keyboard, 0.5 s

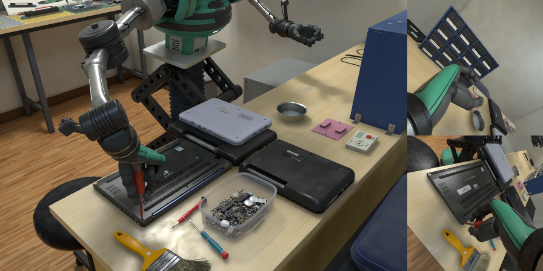R -143 498 592, 1 98 -22, 38 20 90, 10, tips 15 33 124, 24 58 125, 6 56 124, -10 44 56, -22 42 50. L 365 377 1314, -19 2 -98, -98 3 20, 42, tips 15 -18 124, 23 -75 126, 6 -75 125, -10 -40 66, -21 -39 60. Base. Camera 584, -1 51 86, 100 2 0

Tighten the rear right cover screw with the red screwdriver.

R> e10 x9
